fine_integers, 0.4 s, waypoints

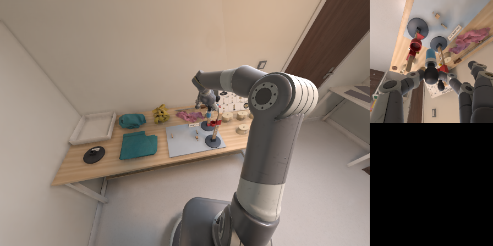R 719 80 389, 39 -27 -88, 65 75 6, 28, tips 0 -27 174, 30 96 176, 0 24 176, -30 94 176. Camera 20 167 931, 69 9 -72, 13 -99 0
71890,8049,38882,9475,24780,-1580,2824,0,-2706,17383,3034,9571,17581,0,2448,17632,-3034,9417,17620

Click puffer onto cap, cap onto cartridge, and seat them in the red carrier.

68326,4251,37945,11807,23956,-2228,1295,0,553,15962,3034,9557,17586,0,-2384,14940,-3034,9420,17616
